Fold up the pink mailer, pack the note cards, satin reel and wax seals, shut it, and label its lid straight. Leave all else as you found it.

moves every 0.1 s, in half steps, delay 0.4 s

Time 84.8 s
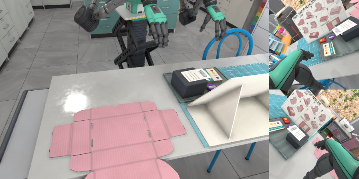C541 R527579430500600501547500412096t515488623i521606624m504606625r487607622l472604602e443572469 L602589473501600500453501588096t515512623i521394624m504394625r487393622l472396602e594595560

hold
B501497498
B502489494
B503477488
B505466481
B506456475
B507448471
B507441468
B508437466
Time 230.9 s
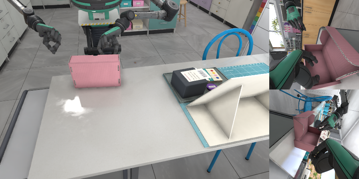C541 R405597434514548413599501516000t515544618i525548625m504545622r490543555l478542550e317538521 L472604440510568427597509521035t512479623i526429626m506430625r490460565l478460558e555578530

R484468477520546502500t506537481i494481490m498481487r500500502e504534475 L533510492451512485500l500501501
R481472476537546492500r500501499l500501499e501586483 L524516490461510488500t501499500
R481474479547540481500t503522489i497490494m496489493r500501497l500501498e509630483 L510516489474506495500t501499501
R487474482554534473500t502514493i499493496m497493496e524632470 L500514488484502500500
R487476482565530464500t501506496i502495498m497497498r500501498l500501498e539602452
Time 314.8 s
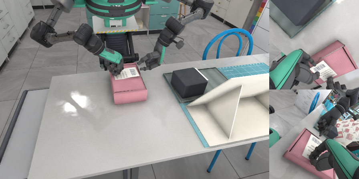C541 R480614413502600500598498518000t514540623i523548625m506549624r490542560l478540554e392587454 L512606420410540481462409484010t515470624i515435626m507457574r490460566l479461559e591563496

Rr500500501l501500500 L499500498
Rm501500500l501499501 L499506498499502498500
L498534497497504488500e496500489
L494564494495506480500e491506480
R500514500 L488568491495506480500
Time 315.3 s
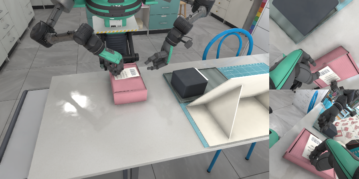C541 R480614413501600501599499515000t514541623i523548625m505549624r490542559l478541553e392587454 L519607422410540481462409484010t515470624i515435626m507457574r490460566l479461559e594562501

R504514500 L483556491495504484500
R513514502 L484536493497502490500
R521514504t501518493i499494497m499493496r500500501l500500501 L488520495
R529514506t504534482i496487493m498485491r500500499l500501500 L494508497
R535514507t506543474i494482490m498481488r500501498l500501498
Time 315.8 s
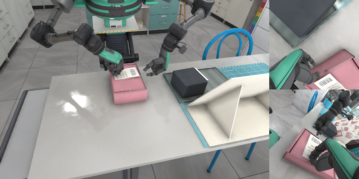C541 R480614413501600501599499515000t514540623i523548624m506549624r490541560l479540554e392587454 L518617421415550484452413488009t515470624i515435626m507457574r490460566l479461559e592563497

R540514509t507544473i495485491m498484489 Lt499505501
R543514510m498487490r500501497l500501498
R546514510t508546472i496487492l500501498 Lt498512503
R547514512t508548472r500501498 Lt498517505
R549514513 Lt497522506
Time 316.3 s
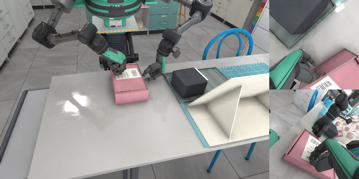C541 R483614414499600500599501514000t514537624i522543622m505543622r490542559l478541554e395587452 L516622420417553483448415490003t516464623i515435626m507457574r490460566l479461559e590565495

R550514514t508549471i497489493 Lt496528508
R553514515i497491494m499491493 Lt496533508
R555516514t508556469i498494496m500496497 Lt495537508
R555514514i499496497 Lt495541508
R551514516 Lt495545508
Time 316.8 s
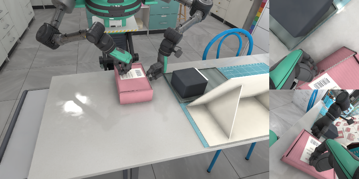C541 R491614415497600500599503514000t514529626i520538620m505537618r490543556l478542551e402588450 L518622420418554482447416489000t517453618i515435626m507457574r490460566l479461559e591565496

R544512516t509566468i500499500 Lt496547507
R538510513t510571468 Lt496549506
R532510511 Lt496552505
Ri500499499
Lt496551505
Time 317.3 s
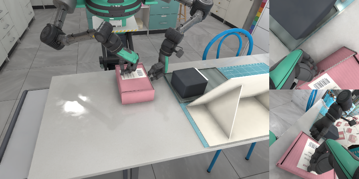C541 R497614416496600500599504513005t512511626i518531615m504531614r490543556l478542551e407588449 L519622420418554482447416489000t517453619i515435626m507457574r490460566l479461559e591565497

hold
R527508510t511577469 L467498496t497550505
R517506509 L475500496
R506504506 L485500498
R498502504 L490498499
R495500503 L495494499t497547504
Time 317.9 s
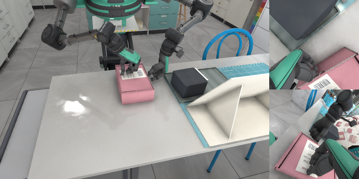C541 R498614416496600500599504513008t511508626i518530615m504531614r490543556l478542551e407588449 L520623420418555482447416488000t517455619i515435626m507457574r490460566l479461559e591565497

R498496504 L495486499
R500488504i499497498 L495476499
R511482507500498493500t509556469i499496497 L495460503
R518480508t502528490i502505502m501507504 L498446508t497526500
R519490505t502528489i501501500m500504503r500501498l500501498 L515430514t500483500
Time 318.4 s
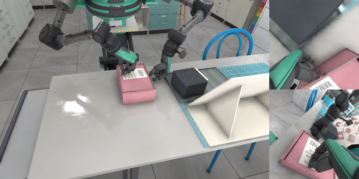C541 R494613415497600500599503514000t513526626i519534617m505534616r490543556l478542551e404588449 L523623421418554483447416488001t517462622i515435626m507457574r490460566l479461559e592564498

R523502507t502527488 L519420521t501471500
R520516507t501524489i500500499m500502501r499501498 L529416529t501473499
R511522503500502500500t500515494i501503501m500505503r499501498l500501498 L537420534
R503524501t498505498i502507502m500508505 L543426537t500494499
R501520502t498502499i502507503m500508506r500500501l501499501 L544434539
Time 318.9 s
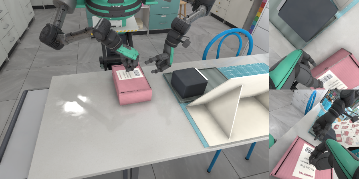C541 R498611416500600500599500515000t515539625i523544622m505540619r490544555l478543550e406587449 L525607423417553483448415490025t515485626i515435626m507457574r490460566l479461559e595559502

R498514501r500499503l501498504 L537448531
Rt500516492i499494497m499498499r500498505l501497505 L527466521
R500506500t503531481i495484492m498491493 L515482510
R503496501t504538474i494481490m498487490r500500501l501500501
R510482501t503530479i496483491m498489492r500501498l500501498
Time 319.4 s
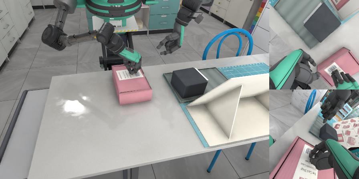C541 R500614417501600500599499514000t516541624i525552624m505545622r490544554l478543549e407589450 L534590432417553483448415490010t515471625i515435626m507457574r490460566l479461559e599553512

R520474507t501523485i500484492m496493495
R534480510t499515491i501489495m497497499r500501498l500501498
R539492512t498507496i501494498m497501502r500501498l500501498 L501500502
R535504507t496499500i500500501m497505504r500501498
R524514505t497490503i500504502m500508504r500501498l500501499
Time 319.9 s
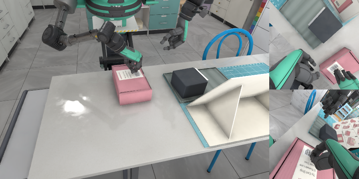C541 R502611417500600501599500514000t517546620i522552624m506544620r490543557l478541551e409588448 L537587434417553483448415490010t515471625i515435626m507457574r490460566l479461559e600551516

R511522503r500500501l501499501
R502524503t497483504i501504502m500508504r500496512l501496510
R498518501t497488503i500502501
R500512500t499493502i499500500m501501501
Rt501498501i499499500
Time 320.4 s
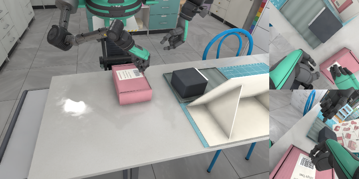C541 R509613419500600501599500514000t515544620i526553625m504549624r490544555l478543549e414588448 L537587434417553483448415490010t515471625i515435626m507457574r490460566l479461559e600551516

Rt501499501
Rt501500501m501500500
Rt502503499i499496498m501498498r500500499
Rt504521491i496487494m500490493r500500497l501501498
Rt507536481i494481490m499482489l501501497
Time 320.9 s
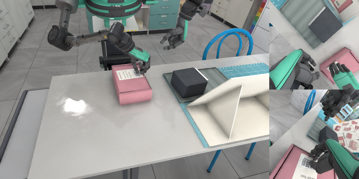C541 R509614419501600500599499514004t512533623i525553626m505552625r490540566l478539559e414589448 L537587434417553483448415490010t515471625i515435626m507457574r490460566l479461559e600551516

Rt507538478i494482490m499483489r500500497
Rt506532481r500500497l501501498
Rr500500497l501501498
Rt506531482m498484490r500500497l500500498
Rt507531481i495484491r500500497l500500498
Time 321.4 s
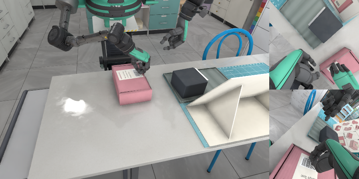C541 R509615419500600500599500514000t514544620i523545623m505546622r490540563l479540557e414589448 L537587434417553483448415490010t515471625i515435626m507457574r490460566l479461559e600551516

Rt507532481r500501497l500500498
Rr500501497l500501498
Rt505529482i496485492m498486490r500501497l500501498 L502500499
R495500499t504522488i497489495m498489494l500501498
R489486497500498500500t502515492i499493497m498493496r500501497l500501498
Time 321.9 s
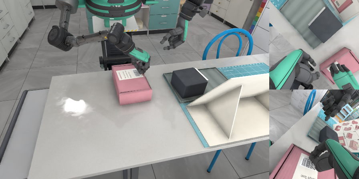C541 R509615419501600500599499514000t514545620i523546623m506546623r490540560l479540554e414589449 L537587434417553483448415490010t515471625i515435626m507457574r490460566l479461559e600551516

R480478493500496500500t501507496i501496499m498497499l500501498 L500500500
R467480492500494500500t500499499i502499500m499501501r500501498l500501498
R465494493t499491502i501504502m502505503r500501499
R472508496500496500500r499502501l500500501
R483518499i500502501r499500503l501499503
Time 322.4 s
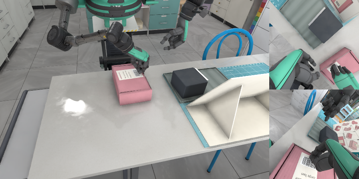C541 R508613419501600500599499515000t514546620i524548624m503546623r490541555l478542551e413589448 L537587434417553483448415489010t515471625i515435626m507457574r490460566l479461559e600551516

R493524500t500504499i498496498m500497498r500499505l501498504
R499522498t503523490i496487494m500488492
R499520498t506536479i494481489m498482487r500500501
R496522498t505531481i494485491m498484489r500501498l500501498
Rt503522488i496492496m497488493l500501498
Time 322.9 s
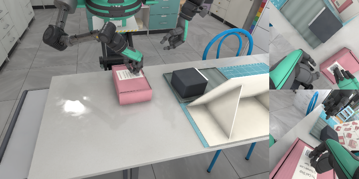C541 R501614417501600500598499518000t514538621i525551626m505550625r490542556l478542551e408589449 L537587434417553483448415490010t515471625i515435626m507457574r490460566l479461559e600550516

Rt502514493i499494498m497492496r500501497l500501498
Rt501506497i500498500m497496499l500501498 L501500497
Rt500497500i500504502m499500501r500501498
Rt500490503i502507503m502505503r500501498l500501498
Rt500491502r500500501l501500501
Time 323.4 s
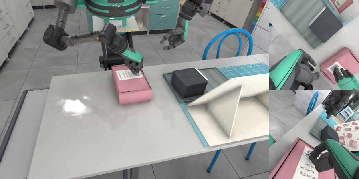C541 R502615417502600500598498518000t515545619i524544623m506548623r490542557l478542551e408589449 L537587435417553483448415490010t515471625i515435626m507457574r490460566l479461559e600550516

R496514498i502506502r500499503l501499503
R497504499r500499504l501498504
R497488499r500499503 L501500497
R492470498t502515495i499497498m499495497r500499503l500499502
R481454495t502514496i499499500m500495497
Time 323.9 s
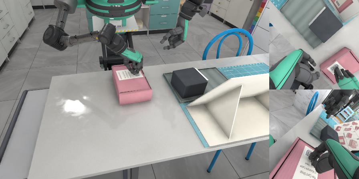C541 R501614417501600500598499518000t513540620i524545624m505548624r490543555l478542550e408589449 L537587435417553483448415490010t515471625i515435626m507457574r490460566l479461559e600550516

R463450492t501503500i501506501m501503499r500499503l500499503
R443454487t500489503i502516503m502514502r500499505l500499504e460476496
R423462480t500485503i502514501m501517502l500500503
R410466477i502516502m501512502r500499503l500500502
R405468477t500494501i500512500r500500502l500500502
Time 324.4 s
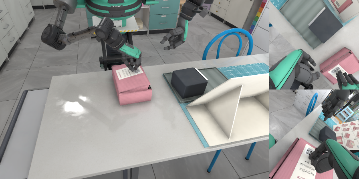C541 R498608417501600500598499518000t514542620i524547624m504548624r490541560l478540554e407587448 L537587434417553483448415490010t515471625i515435626m507457574r490460566l479461559e600551516

R405468477i499505499m501501500
R407468476t501500501l501499501
R427476483t501501501
R463488492
Rt501502501i499500500
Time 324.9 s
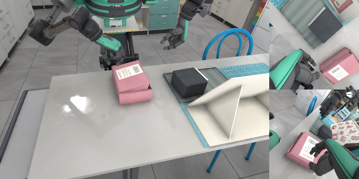C541 R474597411501600500598499518023t514528623i525566627m506565626r490540566l478540559e391581450 L537587434417553483448415490010t515471625i515435626m507457574r490460566l479461559e600550516

hold
Rt500501500
hold
R505500501t500503500i500496500m500496500
R542506508501498502500t500505500i500494499m500494499
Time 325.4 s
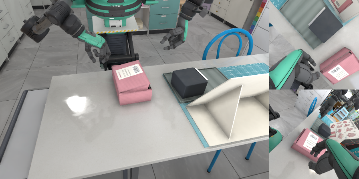C541 R465593409501600500598499518020t515529625i524565626m506565626r491540566l479539559e385579452 L537587434417553483448415490010t515471625i515435626m507457574r490460566l479461559e600550516

R580510518500496500500i500493499m500494499
R601512521500496500500t500505500i500494500m500494500
R603514520500496500500t500504500i500496500m500495500
R598514521500496500500t500504500i500495500m500495500
R594518521499496498500t500505500i500494500m500494500
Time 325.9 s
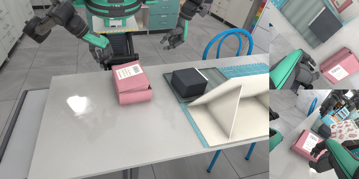C541 R470594410500600501598499519012t515533625i524560625m506560625r491540566l479539559e388579451 L537587434417553483448415490010t515471625i515435626m507457574r490460566l479461559e600550516

R577524517t500505500
R557534513499498498500t500505500
R530540508t501512496i498493498m499494497r500500499
R512542505t502524489i497488494m499488493r500500497l500501498
R503536501t503524489i497488494l501500497
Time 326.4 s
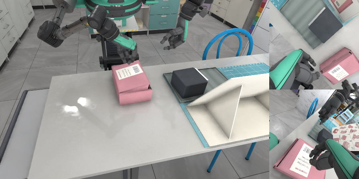C541 R496599415500600501597500523000t515539625i524553626m506552626r491540566l479539559e406582445 L537587434417553483448415490010t515471625i515435626m507457574r490460566l479461559e600550516

R500530500t502516493i497492496m499492496r500500497l501501497
R498528501t500509496i498495498m497496498r500500497l501500497
R498528501t499502499i499498500m498499500
R500524500t500501499i500499500m499500500r499500497l500500498
R500520500t500501499
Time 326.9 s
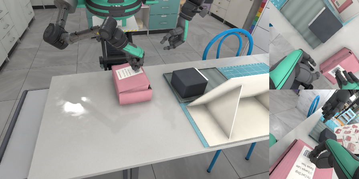C541 R502609416501600501597499523000t516544624i525550625m508549625r491540563l479539557e411586447 L537587434417553483448415490010t515471625i515435626m507457574r490460566l479461559e600550516

R500512500r499501499l499501499
R500510500t502518492i497492496m499492495l500501500
Rt505534481i495484491m499485490r500502500
R500510500t507542473i494480488m499481487r500501499l500501499
Ri494480488r500501498l500501498
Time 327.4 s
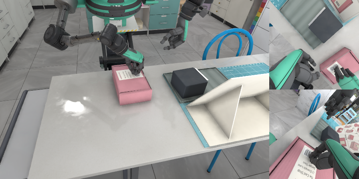C541 R502614416501600501597499523000t515542623i524549625m505550625r490540560l479540554e410587448 L537587434417553483448415490010t515471625i515435626m507457574r490460566l479461559e600550516

Rt507537475r500501497
Ri494480489l500500498
Rt506532480i495483491m499484490r500501498l500500499
Rt505530482i495484492m499485491r500501499
R497508499t504524486i496487494m499489493r500501498l500501499
